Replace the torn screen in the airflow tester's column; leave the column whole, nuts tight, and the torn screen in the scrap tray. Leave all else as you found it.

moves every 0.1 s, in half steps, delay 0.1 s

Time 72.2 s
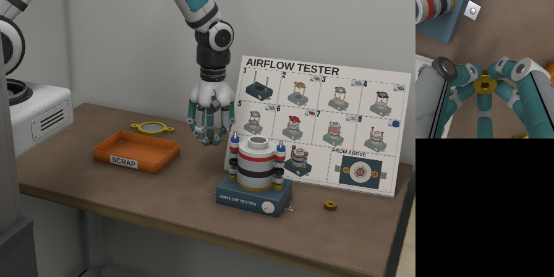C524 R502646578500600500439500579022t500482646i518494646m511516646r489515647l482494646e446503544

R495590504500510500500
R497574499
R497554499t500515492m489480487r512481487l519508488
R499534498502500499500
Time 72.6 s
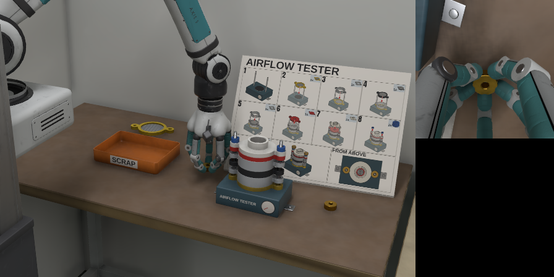C524 R501664579500600499445500584022t500482646i518494646m511516646r489515647l482494646e455514551

R499520498t500512494i484507491m491484490r510485490l516507491
R499506498t500505498i494503497m496494497r504494497l506503497
Rt500499500i500501500m500501500r499500500l500499500
Ri501500500
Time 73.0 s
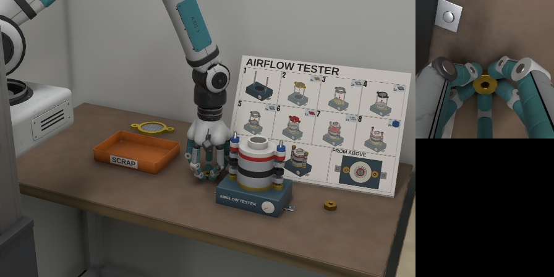C524 R501668579500600500445500584023t500481647i519494647m511516647r489516647l482494647e457518552

Rr499500500l500500499
Rt500500499i500500499m501500499r500500499l499500499
Rt500498499i502499499m502501499r499502499l498500499
Rt500493499i506498499m504505499r497505499l494498499
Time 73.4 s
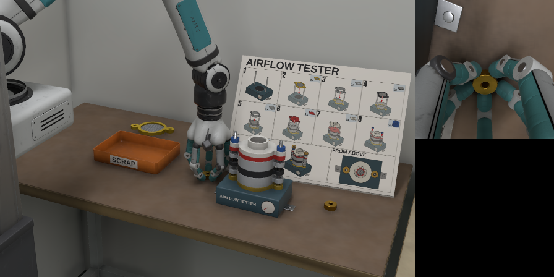C524 R501668579500600500445500584026t500480647i520494647m512518647r487517647l480493646e457517552

Rt500490500i508497500m505506500r495508500l492498500
Rt500493500r496506500l494498500
R499496498i503499500r498503500l497499501
R499484498m501501500
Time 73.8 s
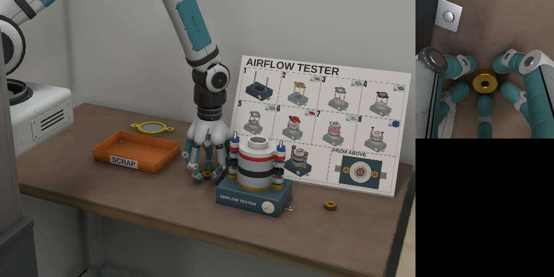C524 R501668579500600500445500584042t500471646i527491647m517523646r483524646l473491646e457517552

R497466499
R497438499
R497414499
R499400498500502500500
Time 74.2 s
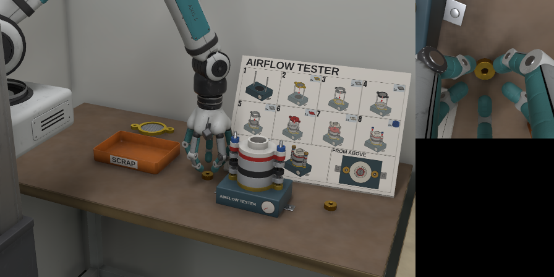C524 R501659579500600500445500584043t500471646i527491646m517524646r483524646l473491647e454513550

R501396497
R507400491500508500500
R513410484500516500500t500498500i503499500m501502500r499502500l497499500
R518434479500520500500t500494500i506498500m503504500r497505500l494498500
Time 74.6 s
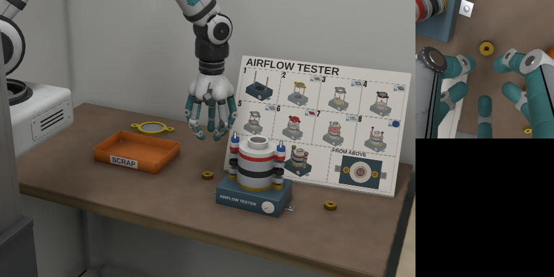C524 R502638578500600500449500586043t500471646i527491646m517524646r483524646l473491647e443501544

R518454479498520501500t500491500i509497500m505507500r495507500l491497500
R520468478498520501500t500490500i511496500m507509500r493509500l490497500
R521472477500522500500t500489500i511496500m507510500r493509500l489496500
R521476475500524500500t500489500i511496500m507510500r493510500l489496500
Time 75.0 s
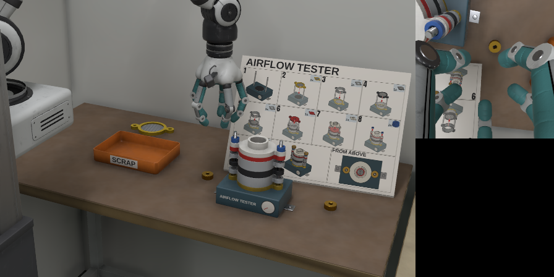C524 R506628573500600500463500593062t500461646i537488646m523531646r478531646l464488647e439497539

R522478473500526500500t500489500i511496500m507509500r493510500l488496500
R522480473500526500500t500489500i512496500m507509500r493510500l488496500
R524482472500528500500t500489500i512496500m507510500r493510500l488496500
R524486472500528500500t500489500i511497500m507509500r493509500l489497500
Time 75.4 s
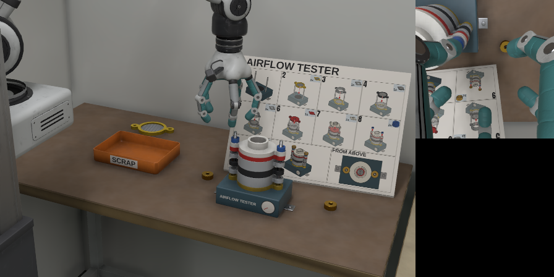C524 R511624568500600500481500598089t500447646i550484646m531542647r469543646l450484647e439496536

R525486470500528500500
R526486471500528500500l496499500
R526486471500528500500
R524486472500528500500
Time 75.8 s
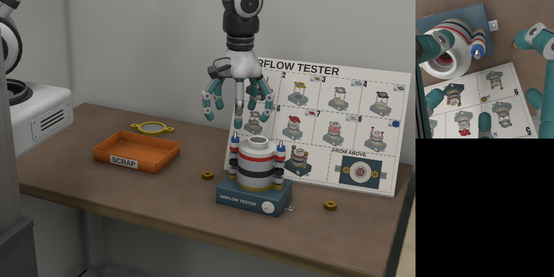C524 R517621562500600500502500600107t500438646i558481646m536549647r464550646l442481647e441496533

R523488470500528500500
R525490470500528500500
R525492470499528498500
R526502471499528498500
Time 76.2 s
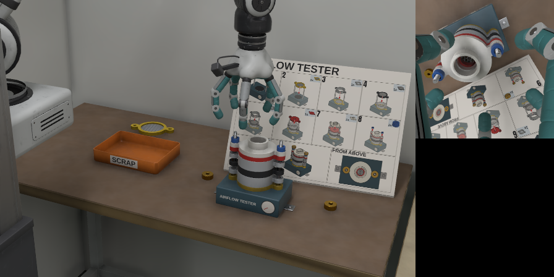C524 R522619556500600500523500597108t500438646i559481646m536550646r464550646l441481647e443497531

R525516474500526500500
R516546479500520500500
R509572488500512500500
R502580495
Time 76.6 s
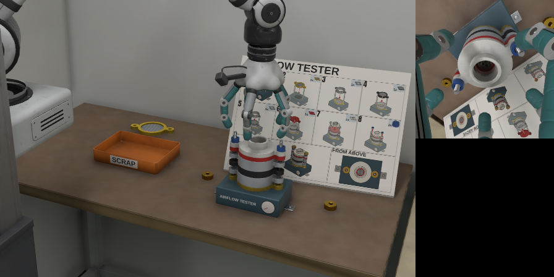C524 R527626551500600500539500592108t500438646i559481646m536550646r464550646l441481647e448500530

R499574498
R496556499
R496536499t500502500i498500500m499499500r501499500l501500500
R497516499t500506500i495501500m497496500r503496500l505501500
